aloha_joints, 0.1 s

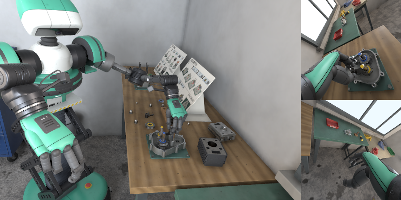R joints 66 48 -26 98 55 -95 20, 578 -299 223, -1 1 -100, 100 7 -1, 58, tips 15 10 125, 24 83 125, 6 84 126, -10 40 66, -22 39 59. L joints 55 46 -37 95 62 -73 2, 588 216 76, -2 -2 -100, -88 48 1, 20, tips 15 -29 124, 24 -64 126, 7 -64 125, -10 -41 60, -22 -40 54. Torso joints 235. Base. Camera 911 -485 574, -49 76 -43, 81 58 10
[0.968, 0.810, -0.651, 1.658, 1.091, -1.268, 0.042, 0.21, 0.015, -0.029, 0.124, 0.024, -0.064, 0.126, 0.007, -0.064, 0.125, -0.010, -0.041, 0.060, -0.022, -0.040, 0.054, 1.159, 0.839, -0.457, 1.702, 0.956, -1.666, 0.351, 0.61, 0.015, 0.010, 0.125, 0.024, 0.083, 0.125, 0.006, 0.084, 0.126, -0.010, 0.040, 0.066, -0.022, 0.039, 0.059, 0.235, 0.000, 0.000, 0.000]

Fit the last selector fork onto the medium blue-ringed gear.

[1.018, 0.809, -0.634, 1.657, 1.136, -1.327, 0.010, 0.26, 0.015, -0.027, 0.124, 0.024, -0.067, 0.126, 0.007, -0.067, 0.125, -0.010, -0.040, 0.065, -0.021, -0.039, 0.056, 1.158, 0.840, -0.457, 1.703, 0.956, -1.666, 0.351, 0.61, 0.015, 0.010, 0.125, 0.024, 0.083, 0.125, 0.006, 0.084, 0.126, -0.010, 0.040, 0.066, -0.021, 0.039, 0.059, 0.235, 0.000, 0.000, 0.000]
